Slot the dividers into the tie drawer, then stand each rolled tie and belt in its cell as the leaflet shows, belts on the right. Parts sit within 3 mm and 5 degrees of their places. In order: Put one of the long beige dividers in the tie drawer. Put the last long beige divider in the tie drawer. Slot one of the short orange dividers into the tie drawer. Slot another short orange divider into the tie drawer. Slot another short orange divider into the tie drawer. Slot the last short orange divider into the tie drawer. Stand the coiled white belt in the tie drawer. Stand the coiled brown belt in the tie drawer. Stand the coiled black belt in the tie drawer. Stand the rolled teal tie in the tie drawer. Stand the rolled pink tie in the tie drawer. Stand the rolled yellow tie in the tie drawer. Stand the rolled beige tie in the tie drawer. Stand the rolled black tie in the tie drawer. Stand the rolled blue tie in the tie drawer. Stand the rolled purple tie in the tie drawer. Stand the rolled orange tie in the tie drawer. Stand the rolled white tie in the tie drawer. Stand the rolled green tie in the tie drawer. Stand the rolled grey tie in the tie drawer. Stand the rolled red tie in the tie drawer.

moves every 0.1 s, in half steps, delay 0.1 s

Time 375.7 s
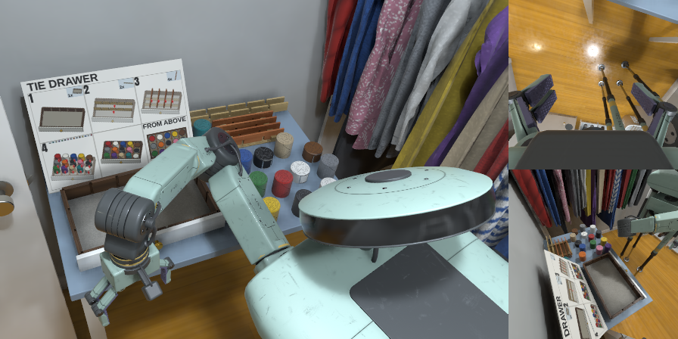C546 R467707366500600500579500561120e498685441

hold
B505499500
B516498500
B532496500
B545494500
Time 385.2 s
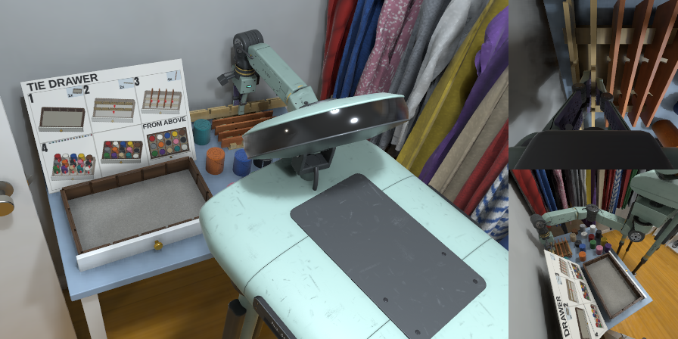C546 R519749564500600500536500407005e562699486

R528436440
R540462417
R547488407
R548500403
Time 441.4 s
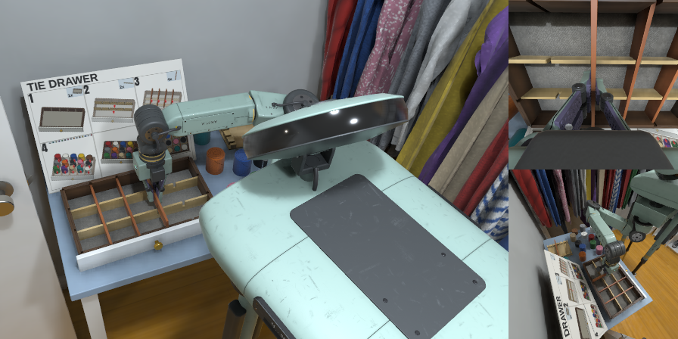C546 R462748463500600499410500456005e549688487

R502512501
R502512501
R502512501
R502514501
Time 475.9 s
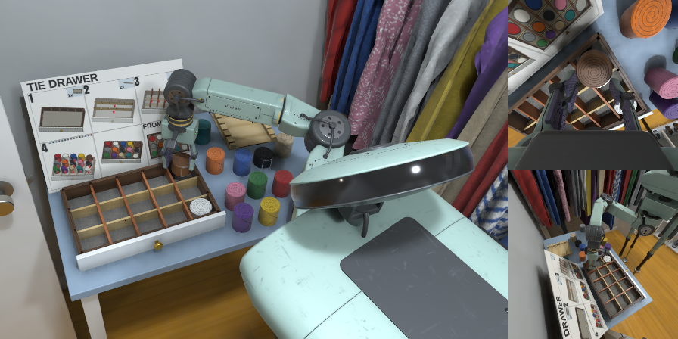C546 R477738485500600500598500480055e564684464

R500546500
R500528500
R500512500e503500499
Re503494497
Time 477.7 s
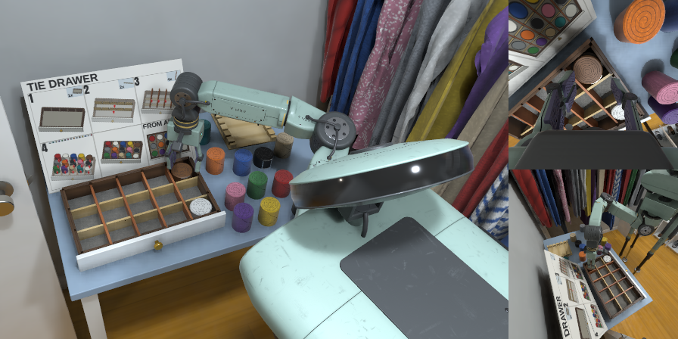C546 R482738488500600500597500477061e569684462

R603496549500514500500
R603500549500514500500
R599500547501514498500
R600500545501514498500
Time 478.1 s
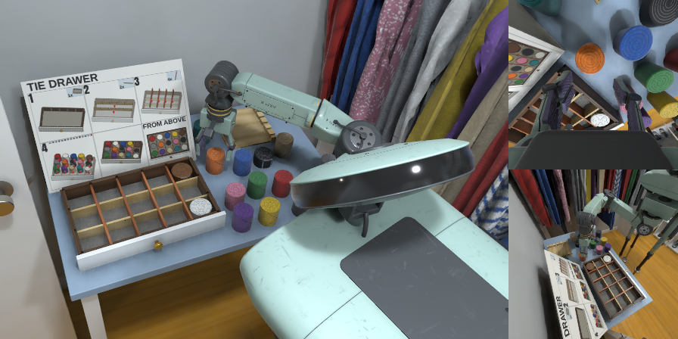C546 R503735497499600500595501468068e583685457

R600502545500514500500
R599502547498514499500
R588506543499514497500
R573510534501510498500
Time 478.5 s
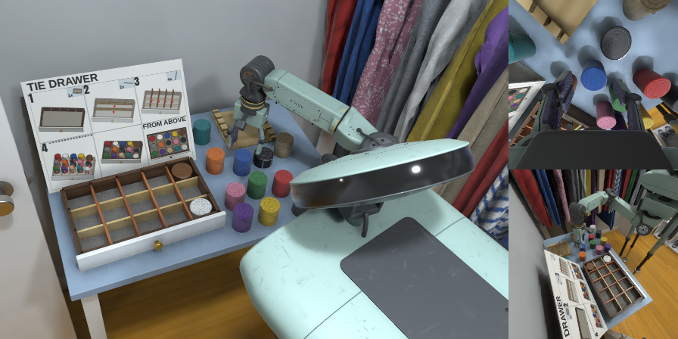C546 R524736508499600500591501458068e594687451

R547514522501506498500
R527516514501504498500
R511512505
R504506502
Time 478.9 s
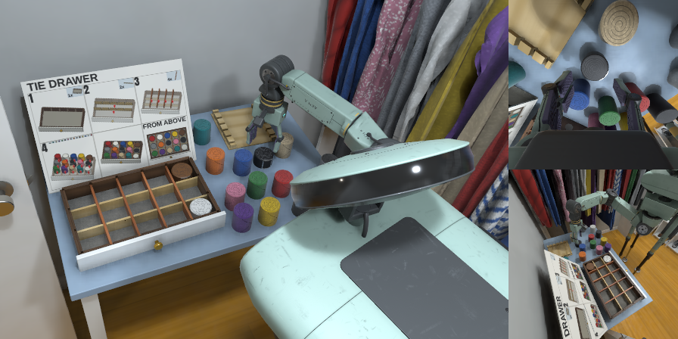C546 R536738513500600500588500453068e598689449

hold
hold
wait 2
R500508500
R500518500e503502497
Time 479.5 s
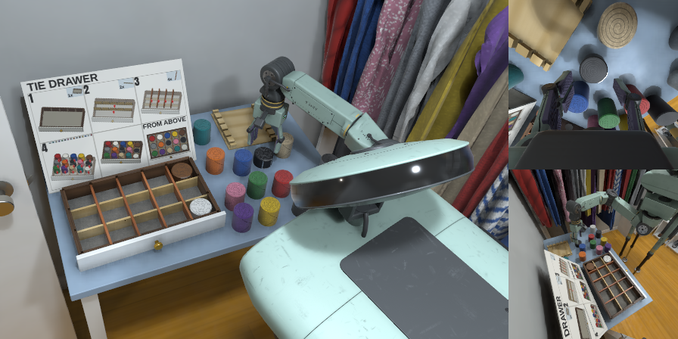C546 R536739513500600500588500453068e598689448

R500532500
R501540498
R498538499
R500526500
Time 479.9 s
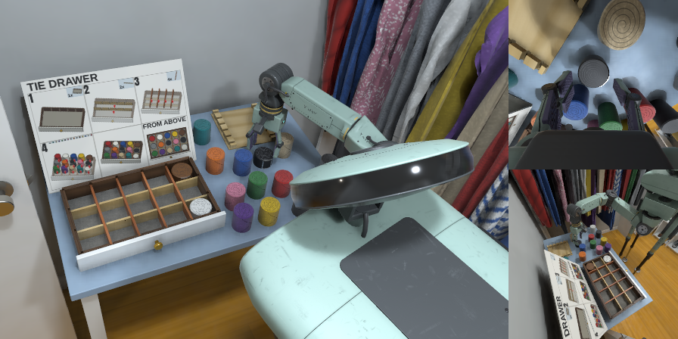C546 R536745513500600500588500453068e599691449

R500512500
hold
hold
R500500500500502500482
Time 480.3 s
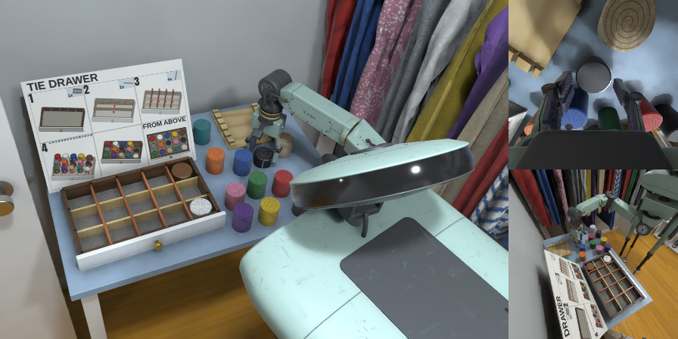C546 R536749513500600500588500453068e600693449

hold
hold
hold
hold
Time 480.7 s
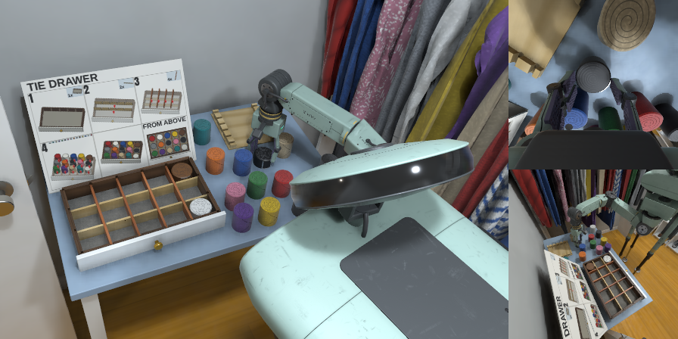C546 R536749513500600500588500452058e600693449

hold
R500500500500500500491
hold
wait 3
R500484500
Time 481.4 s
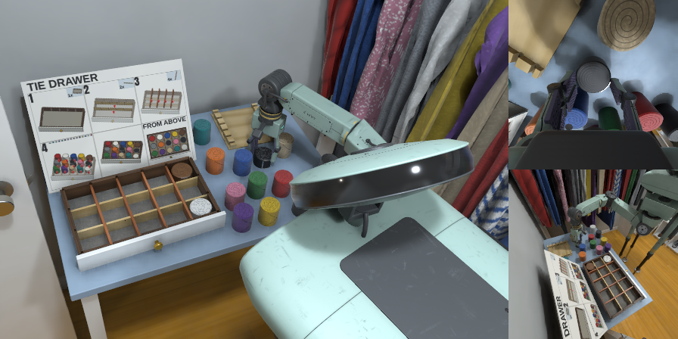C546 R536749513500600500588500452058e600693449

R500466500
R500434500
R495412496
R474414480500498500500
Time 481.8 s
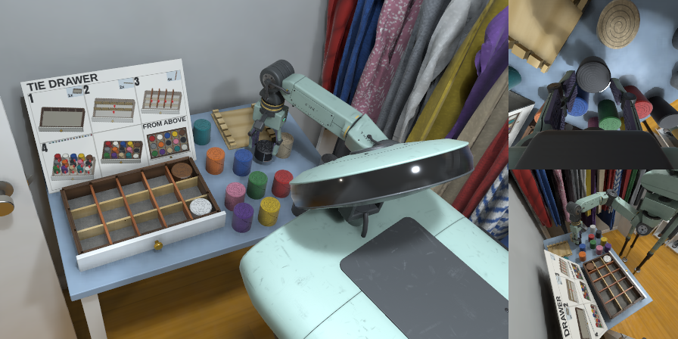C546 R536739513500600500588500452058e599690448

R449430461500496500500
R429458443500494500500
R419484435500494500500
R412498431499492502500
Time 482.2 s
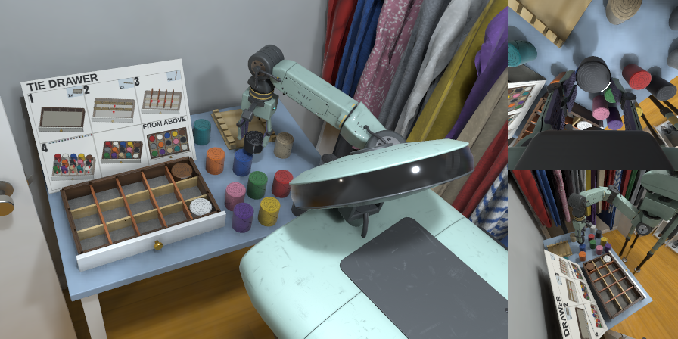C546 R524726503500600501589500455058e595682448

R412500431499492502500
R411500429497494501500e464506528
R413498430498494499500e458510532
R414502432500494500500e451498527
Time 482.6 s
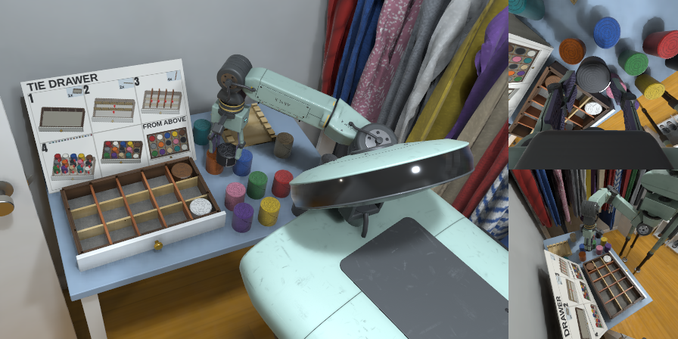C546 R505726488500600500591500459058e588680452

R416506433499494502500e449488522
R426516440499494502500e452502525
R440526452499494502500e458530532
R463532471e473538527
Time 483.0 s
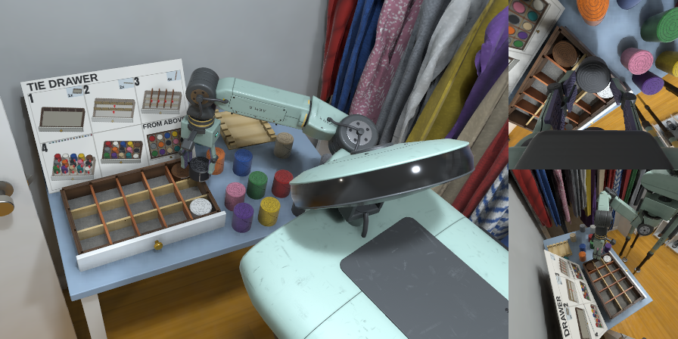C546 R487730474500600501593500464058e575682459

R484530487
R495518496
hold
hold
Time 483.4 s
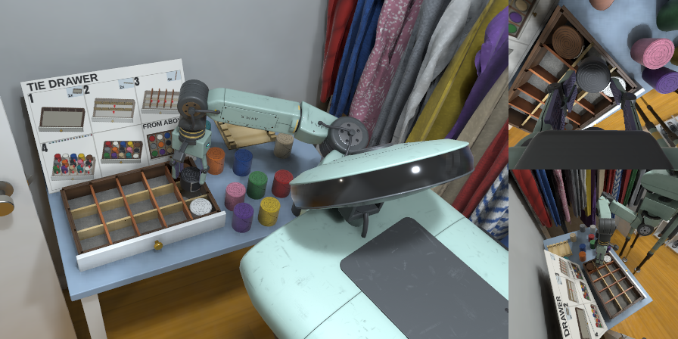C546 R485734472500600500594501465058e574685461

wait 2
R502512501
R503530499
R501550498
R500558500
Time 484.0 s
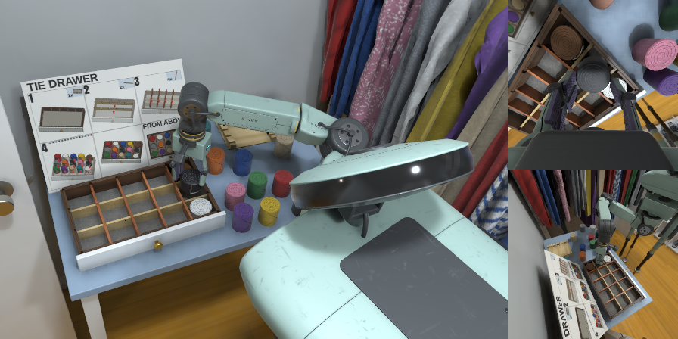C546 R485737472499600500594501465058e574687461

R500548500
R500530500
R500512500
hold
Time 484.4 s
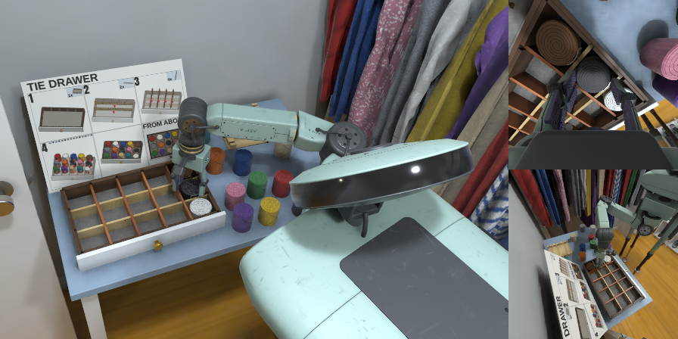C546 R485747472500600500594501465058e575691463

hold
R500500500500500500515
R500500500500500500505
hold
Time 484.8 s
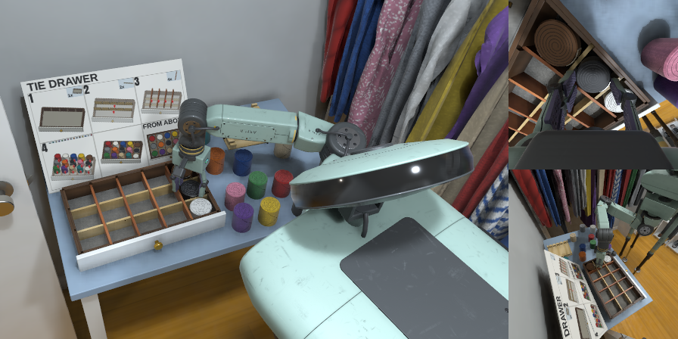C546 R485747472499600500594501465060e575691463

hold
hold
hold
R500486500
R500470500
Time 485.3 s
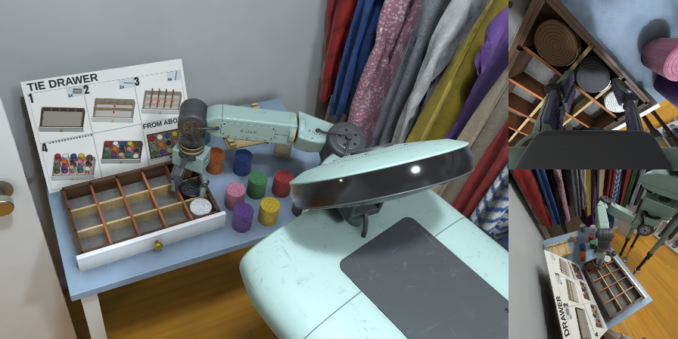C546 R485747472499600500594501465063e575691463

R500444500
R502426505
R515428526501508498500
R530448552499516497500
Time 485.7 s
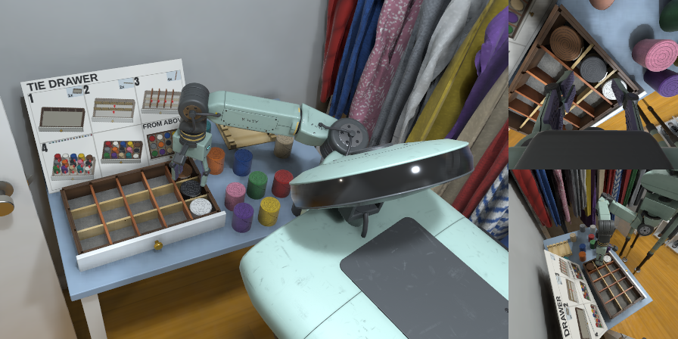C546 R485734473499600501593501464063e575687461

R544472576498522499500
R550492587500524500500
R551500594500526500500
R548500595500524500500
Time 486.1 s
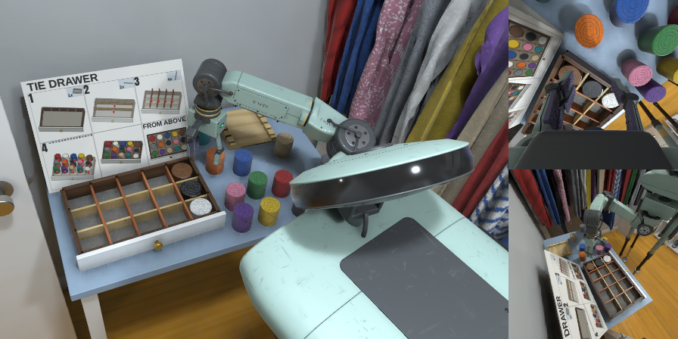C546 R495729489500600500586500449063e578685459

R537502596503522499500
R522502601503518499500
R498502601503512499500
R478500602
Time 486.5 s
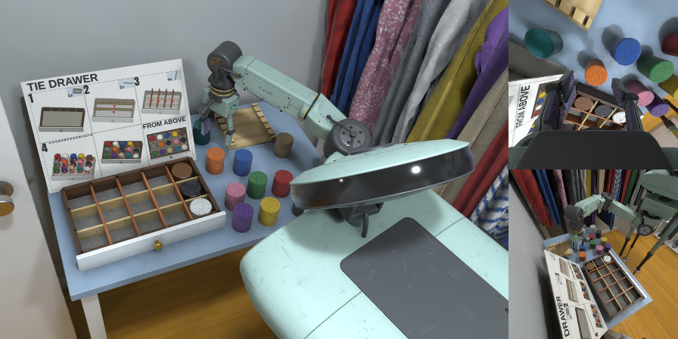C546 R501729510500600499578500437063e576687461

R464502598503502499500
R460504592
R465508576
R472512560
